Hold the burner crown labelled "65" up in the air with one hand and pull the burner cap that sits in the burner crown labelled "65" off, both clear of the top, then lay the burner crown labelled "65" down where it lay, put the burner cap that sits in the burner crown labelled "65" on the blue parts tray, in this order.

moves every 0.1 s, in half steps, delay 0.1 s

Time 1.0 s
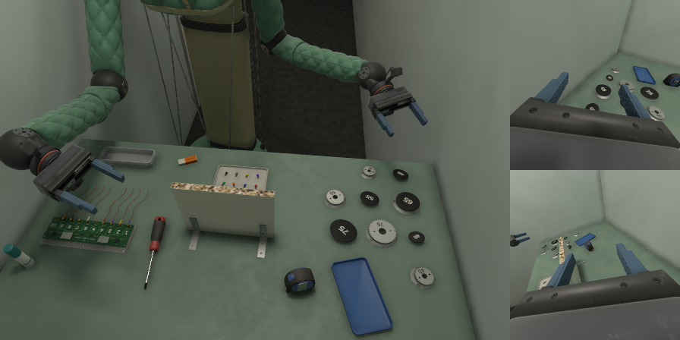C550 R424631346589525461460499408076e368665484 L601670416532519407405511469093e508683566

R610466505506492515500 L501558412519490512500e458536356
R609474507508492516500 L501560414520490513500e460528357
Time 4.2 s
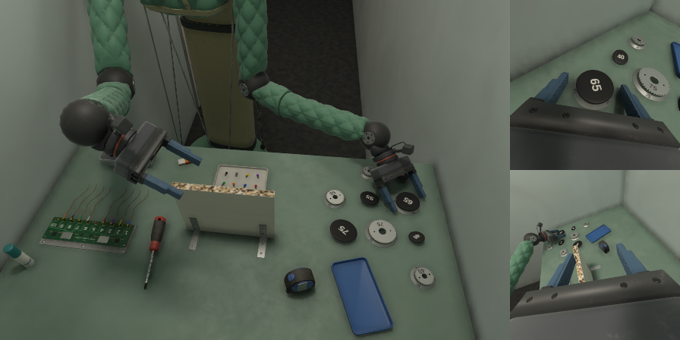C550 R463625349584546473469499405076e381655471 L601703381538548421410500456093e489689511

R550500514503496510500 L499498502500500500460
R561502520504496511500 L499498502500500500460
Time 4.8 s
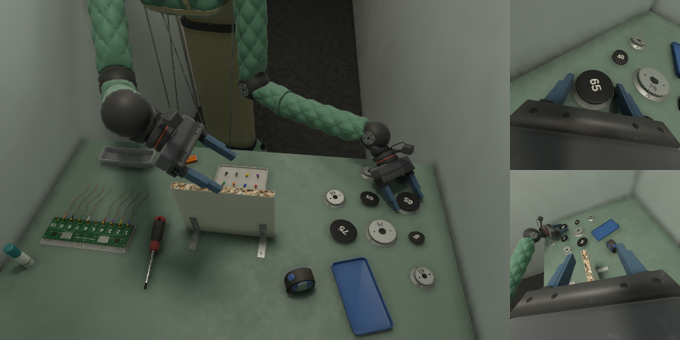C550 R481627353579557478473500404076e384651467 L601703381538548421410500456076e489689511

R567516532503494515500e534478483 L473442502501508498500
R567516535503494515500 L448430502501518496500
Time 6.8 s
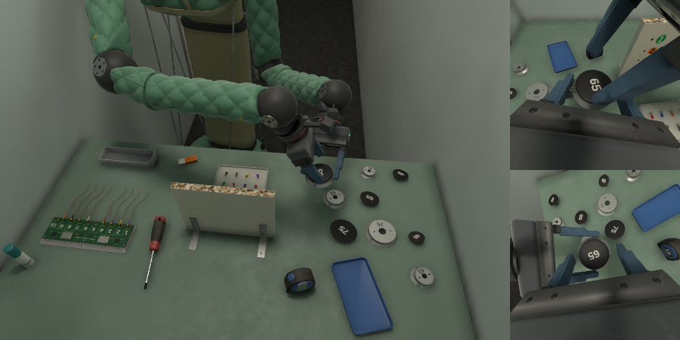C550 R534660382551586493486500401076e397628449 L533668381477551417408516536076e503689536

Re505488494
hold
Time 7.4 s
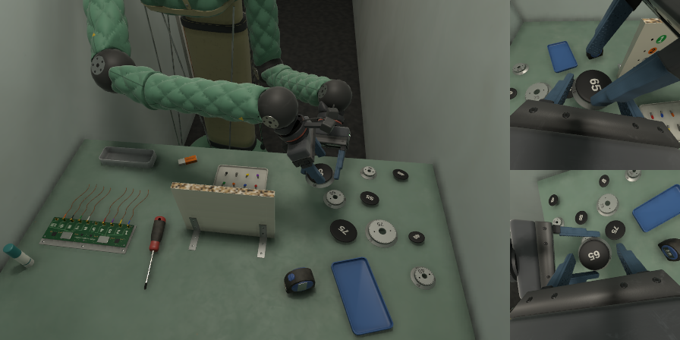C550 R534660382551586493486500401076e396626448 L533668381477551417408516536076e503689536

R507530511
R505522507
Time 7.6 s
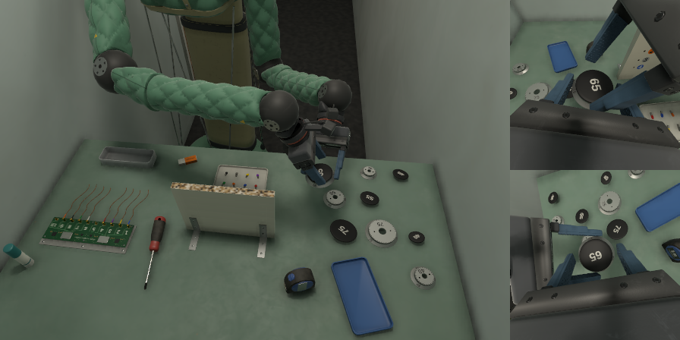C550 R535664383551586493487500401076e397627449 L533668382477551417408516536076e503689536

R500512503
hold
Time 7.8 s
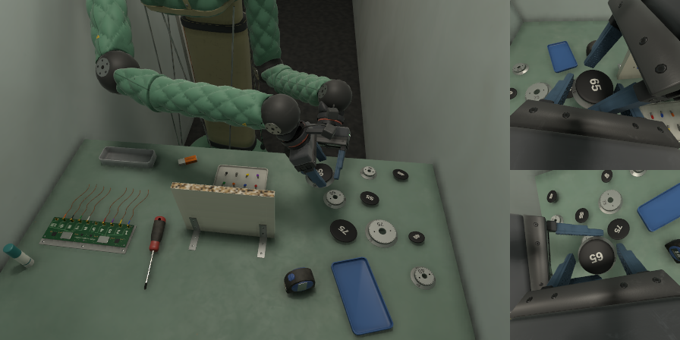C550 R536667383551586493487500401076e398629450 L533668381477551417408516536076e503689536

hold
hold
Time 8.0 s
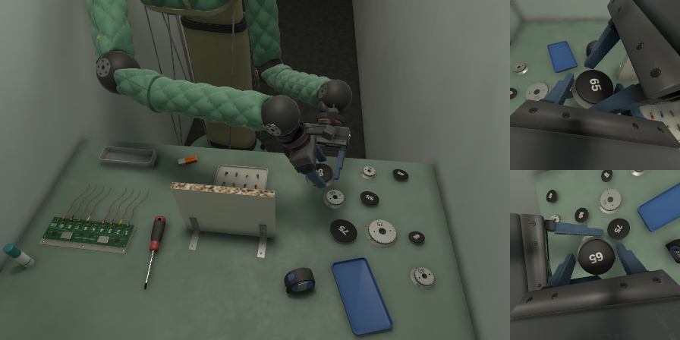C550 R535667383551586493487500401076e398629450 L533668381477551417408516536076e503689536

R498496503500500500460
R498496503500500500460
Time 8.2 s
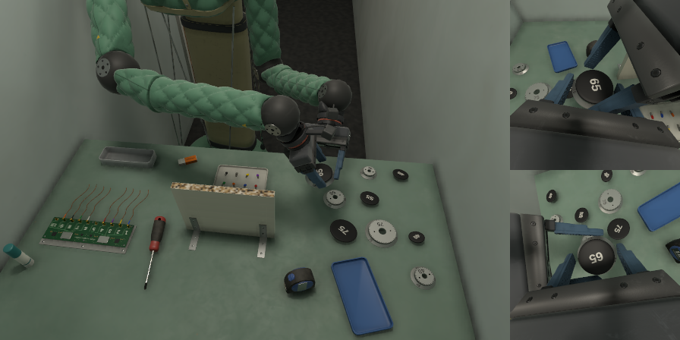C550 R535667383551586493487500401076e398629450 L533668381477551417408516536076e503689536

R498496503500500500460
R499496502500500500460
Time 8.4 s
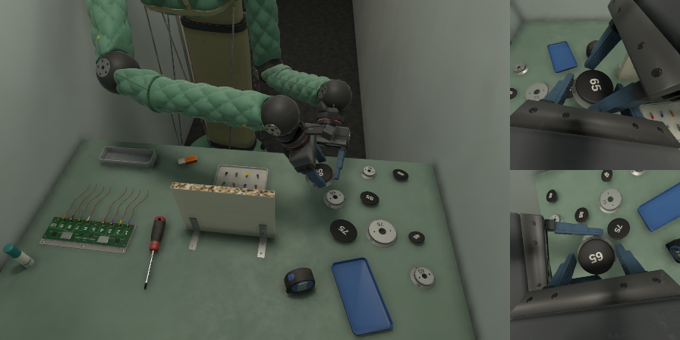C550 R535667383551586493487500401064e398629450 L533668382476551417408516536076e503689536

R500496503500500500490
R499496504500500500490
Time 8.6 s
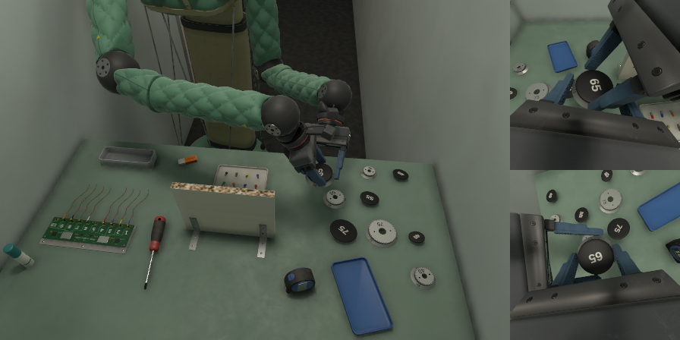C550 R535667383551586493487500401064e398629450 L533668381477551417408516536076e503689536

R499496504498500499490
hold
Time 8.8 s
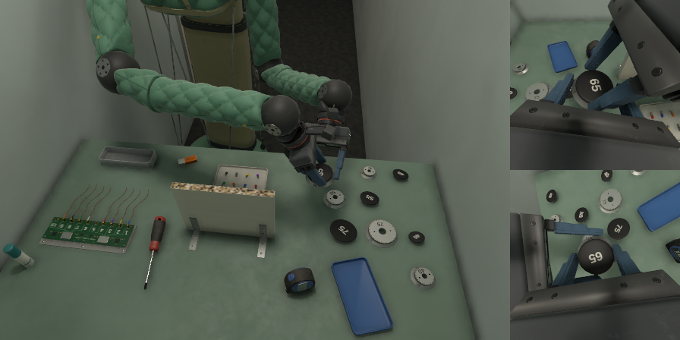C550 R535667383551586493487500401064e398629450 L533668382477551417408516536076e503689536

R498496503500500500500
hold
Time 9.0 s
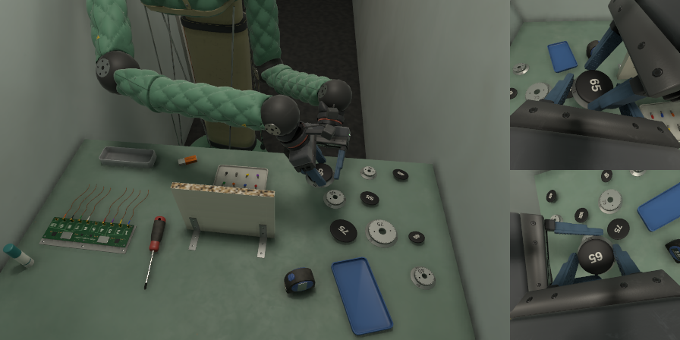C550 R535667383551586493487500401064e398629450 L533668382477551417408516536076e503689536

R498488503
R496474502
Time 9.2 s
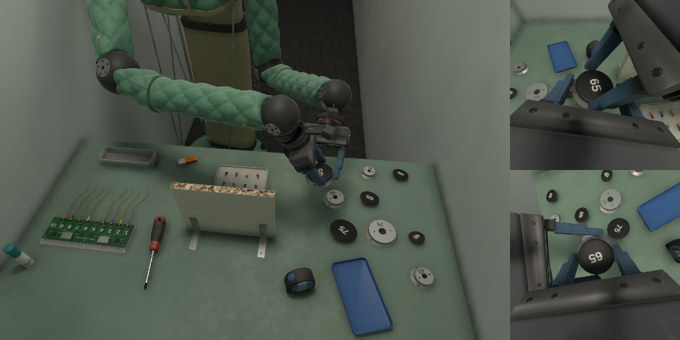C550 R535667383551586493487500401064e398629450 L533668382477551417408516536076e503689536

R484454498e494478485
R469432488e480470477
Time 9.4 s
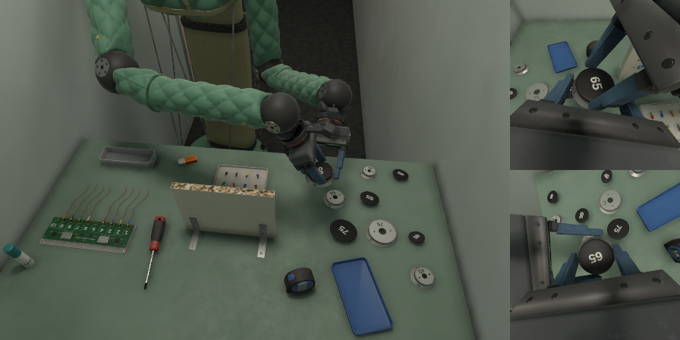C550 R534663383551586493487500401064e396627449 L533668381477551417408516536076e503689536

R459422481e477466474
R462420483
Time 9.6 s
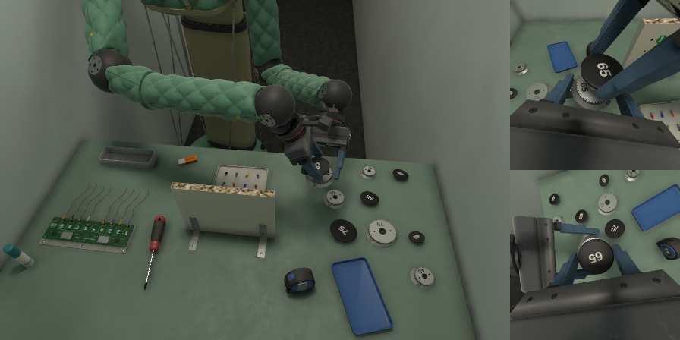C550 R530655381551586493486500401064e392624446 L533668381477551417408516536076e503689536

R476440489
R490470497
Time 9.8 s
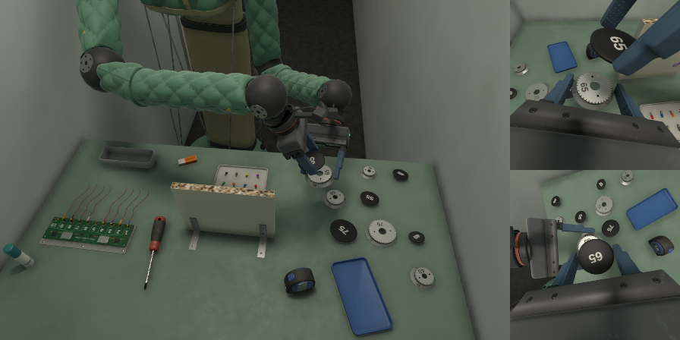C550 R527649379551586493487500401064e390622444 L533668381477551417408516536076e503689536

hold
L500496503
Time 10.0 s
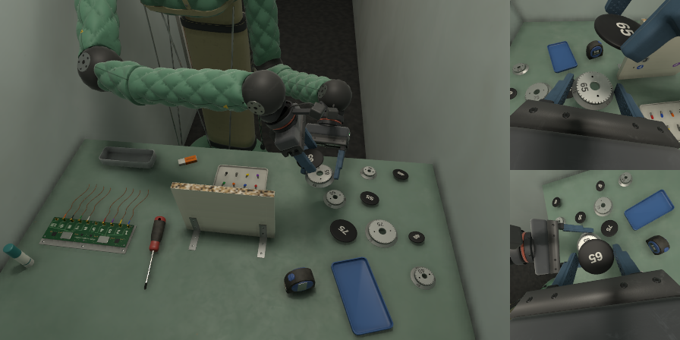C550 R527648379551586493487500401064e390621444 L533668382477551417408516536076e503689536

hold
L510500503499494502500
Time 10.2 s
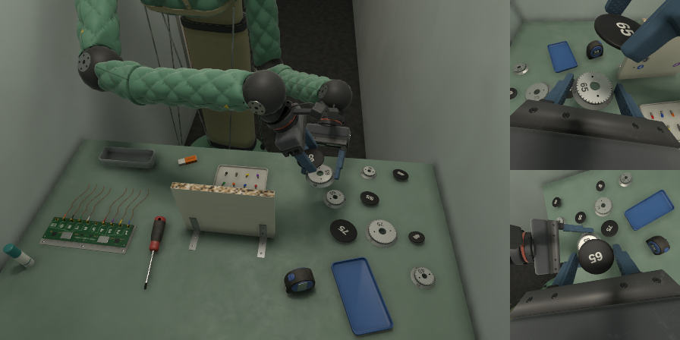C550 R527648379551586493487500401064e390621444 L533668382477551417408516536076e503689536

R498494503 L533510503500488503500
L560520501499478504500
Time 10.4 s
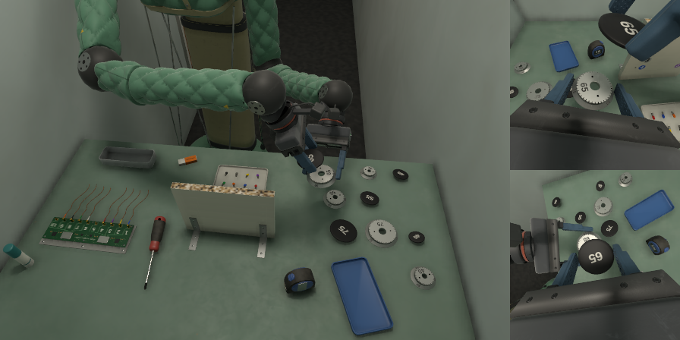C550 R527648379551586493487500401064e390622444 L536670382479551416406515532076e502689536

L584528500498470506500
L598536501498464506500
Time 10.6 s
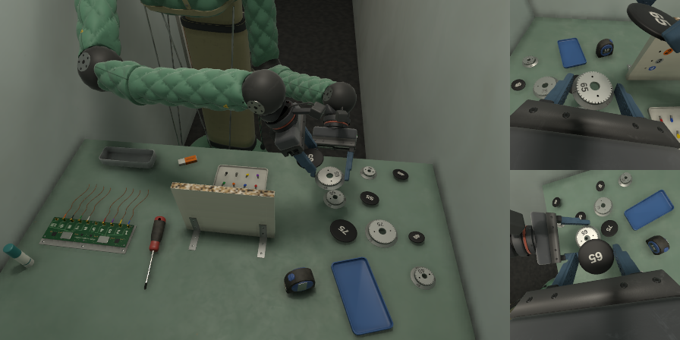C550 R527648379551586493487500401064e390621444 L545673381486550414403513523076e499689534

L604538503498464506500
R498496503 L603538502498464506500
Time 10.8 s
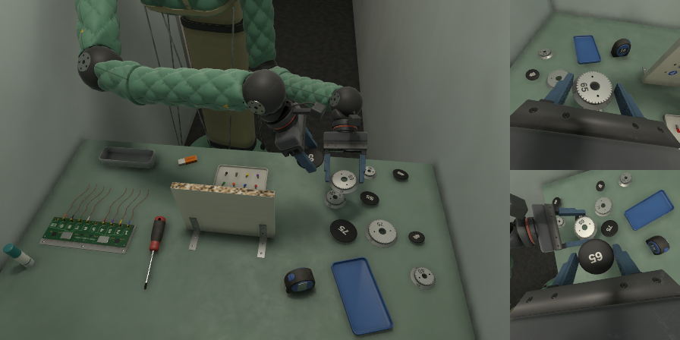C550 R527648379551586493487500401064e390621444 L555677381496549413401510511076e496690532

L606536501498462506500e478500457
L607536502498460506500e480500451
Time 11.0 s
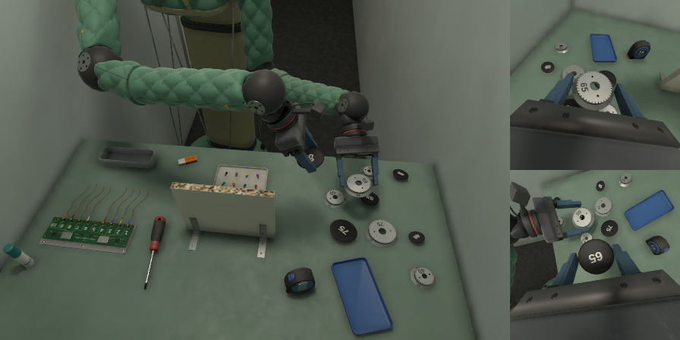C550 R527648379551586493487500401064e390621444 L566681381506548413400508497076e494690529

L603536504498462506500
L603538504498462506500
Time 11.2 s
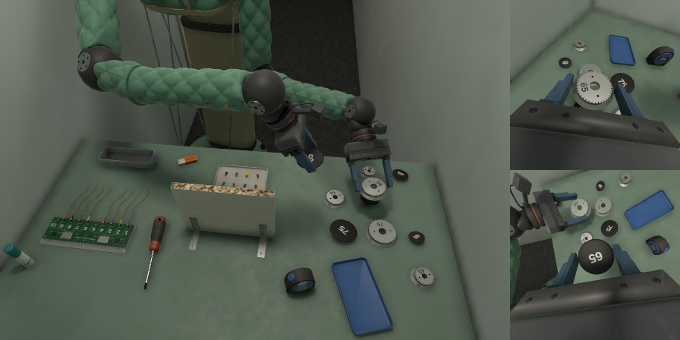C550 R527648379551586493487500401064e390622444 L577685381516548414401505484076e492690524

L603538504498462506500
L599540504498464506500e490494429
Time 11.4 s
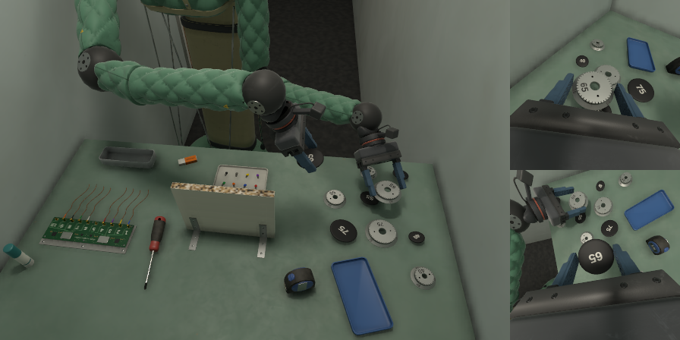C550 R527648379551586493487500401064e390621444 L588690381526548416404503472076e490689518

L586544504499468504500e496494436
L559544506500476503500
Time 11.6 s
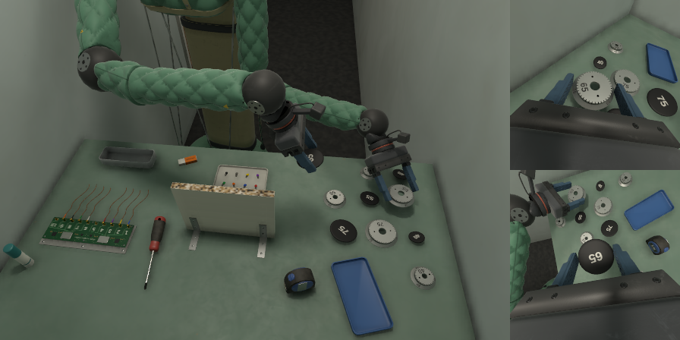C550 R527648379551586493487500401064e390621444 L595693381532548418407501464076e490689515

L531544506
L509536505
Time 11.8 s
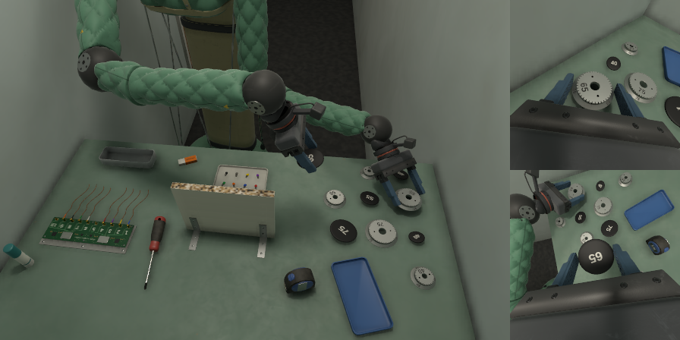C550 R527648379551586493487500401064e390622444 L601698381538549421410500457076e489689511

L500524503
L498512503
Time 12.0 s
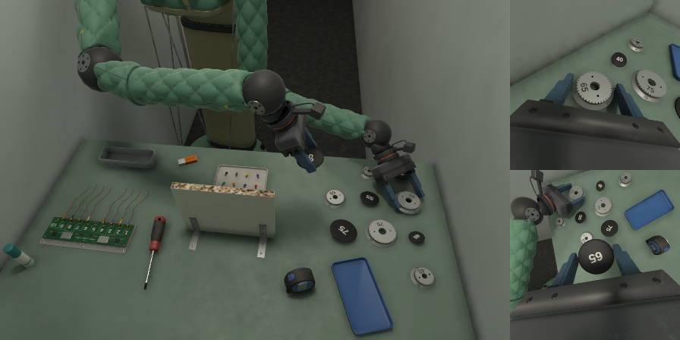C550 R527648379551586493487500401064e390622444 L601702381538549421410500456076e489689511

L498502503
hold
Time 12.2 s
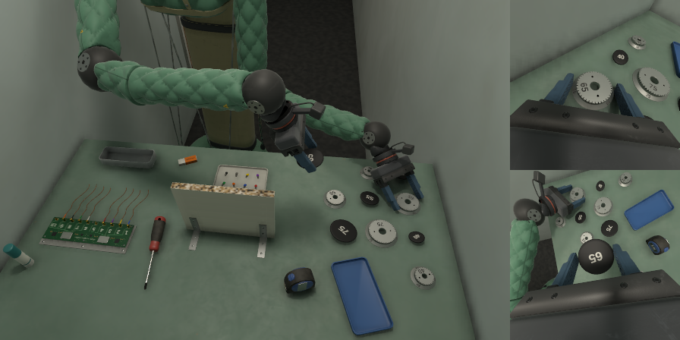C550 R527648379551586493487500401064e390622444 L601703381538548421410500456076e488689511

hold
L499498502500500500517
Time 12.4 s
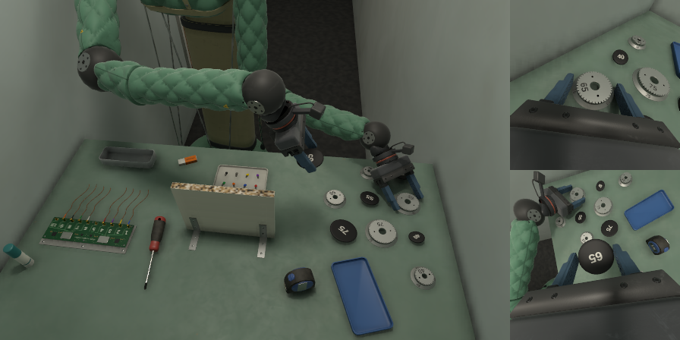C550 R527648379551586493487500401064e390622444 L601703381538549421410500456076e488689511

hold
hold
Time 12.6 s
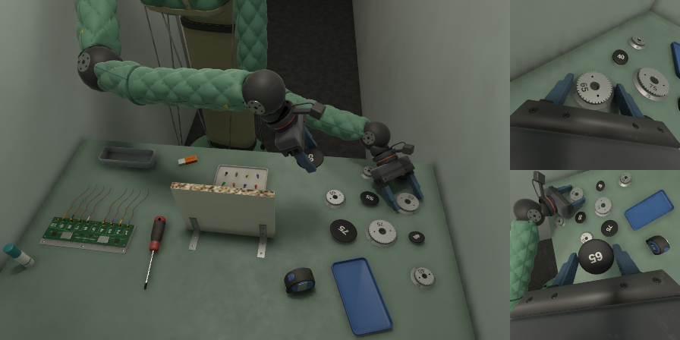C550 R527648379551586493487500401064e390622444 L601703381538549421410500456076e488689511

hold
hold
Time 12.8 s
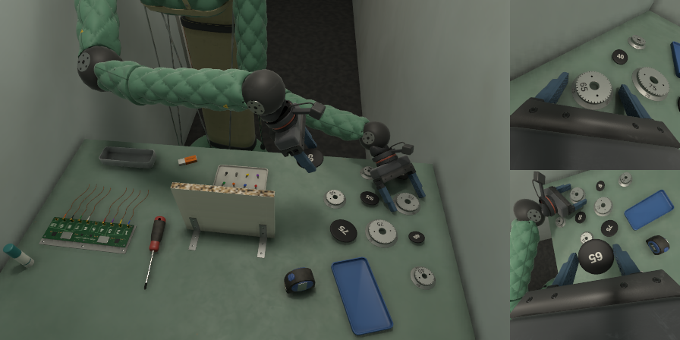C550 R527648379551586493487500401064e390622444 L601703381538549421410500456093e488689511

L500498500
hold
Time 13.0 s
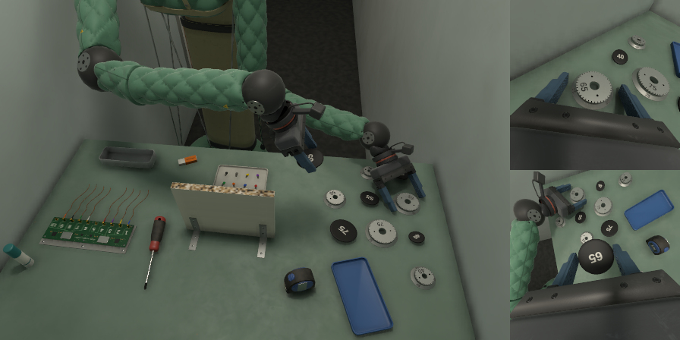C550 R527648379551586493487500401064e390621444 L601703381538549421410500456093e488689511

hold
L499488504
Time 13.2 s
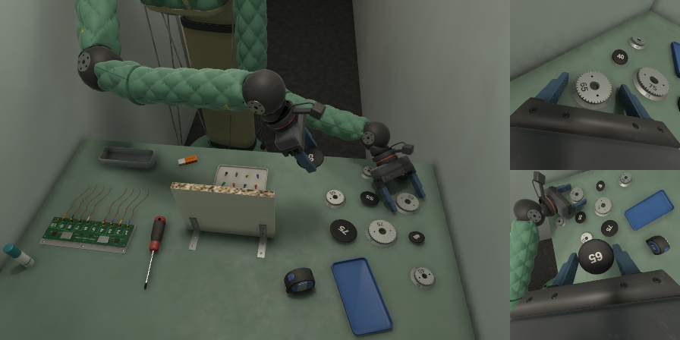C550 R527648379551586493487500401064e390621444 L601703381538549421410500456093e488689511

L497470508
L480450510498504499500e499500504
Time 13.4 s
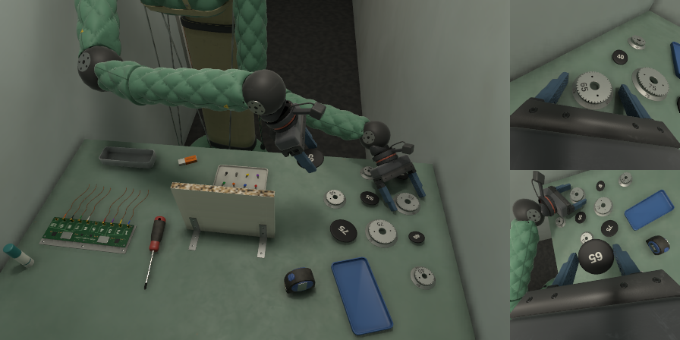C550 R527648379551586493487500401064e390622444 L601701382538549421410500456093e488689511

L451436510500512497500e497502520
L424434509499520494500e496504535
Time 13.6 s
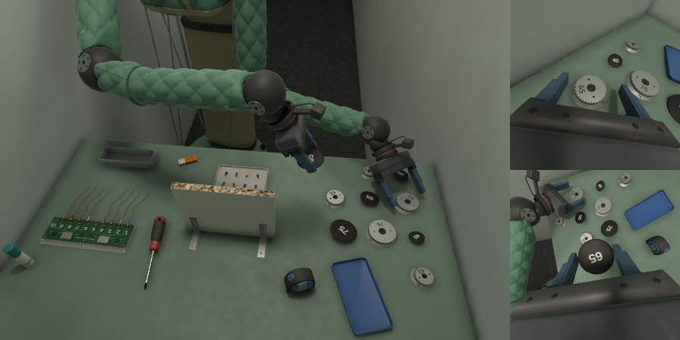C550 R527648379551586493487500401064e390622444 L597696382536548420409501459093e487689514

L405438505498526493500e495504542
L394446499498530493500e499502547
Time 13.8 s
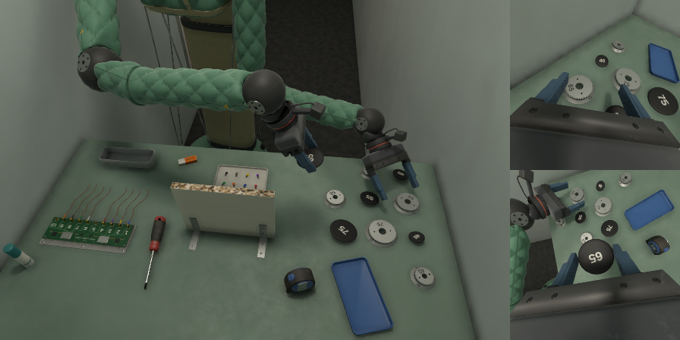C550 R527648379551586493487500401064e390622444 L587689383530547417406503467093e486690519

L393450498499530492500e502500542
L391452496499532492500e506500541
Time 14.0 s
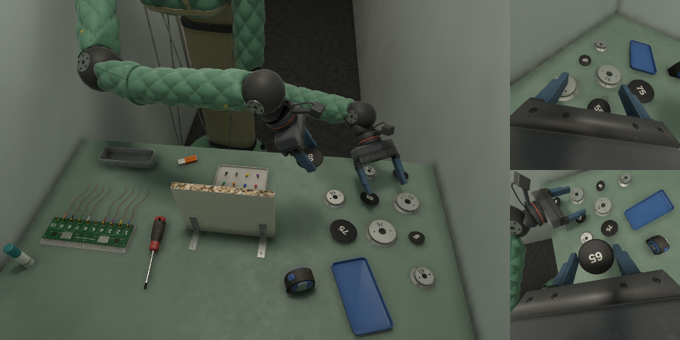C550 R527648379551586493487500401064e390621444 L576684383523546414403506477093e485689524

L390452498498532493500e509502537
L393452498498530493500e511500531
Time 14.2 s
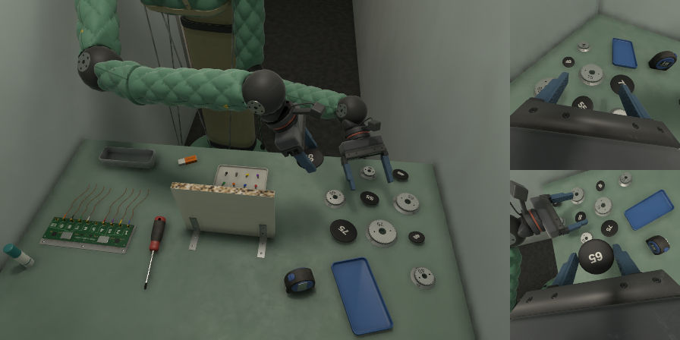C550 R527648379551586493487500401064e390621444 L565680382514545412401508488093e485690529

L392450499498530493500
L393450500498532493500
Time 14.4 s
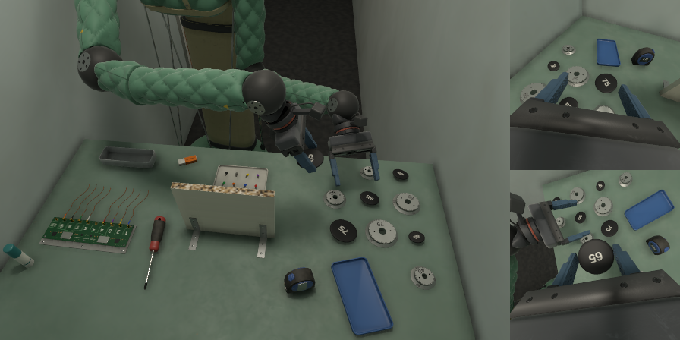C550 R527648379551586493487500401064e390621444 L554675382507545411401511498093e485689532

L398454501498530493500
R502506504 L409460500498526493500
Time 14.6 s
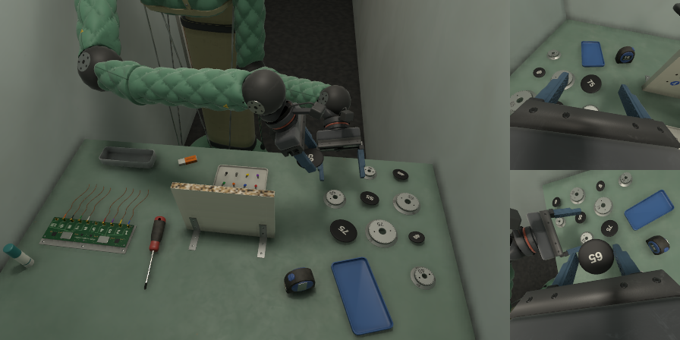C550 R527648379551586493487500401064e390621444 L546672382500544410401513506093e486689534

R506522505 L429468500499522494500e518502504
R517542511 L456478501500514497500e520502498
